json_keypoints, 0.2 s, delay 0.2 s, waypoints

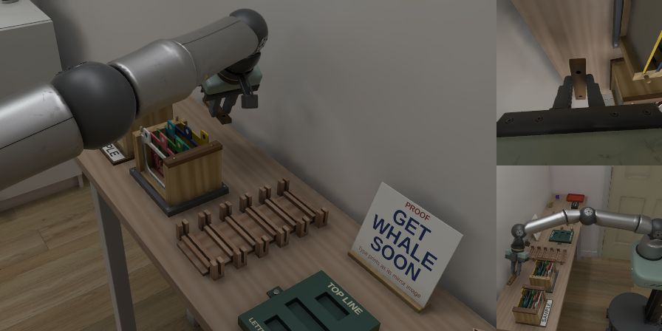R 759 279 102, 7 47 -88, -99 15 0, 20. Camera 253 -512 612, 49 66 -57, 82 -58 2
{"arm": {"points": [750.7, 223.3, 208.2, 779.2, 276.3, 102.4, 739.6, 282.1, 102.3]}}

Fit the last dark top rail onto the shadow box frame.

{"arm": {"points": [717.9, 229.3, 264.8, 751.6, 277.0, 158.9, 723.3, 287.6, 158.9]}}
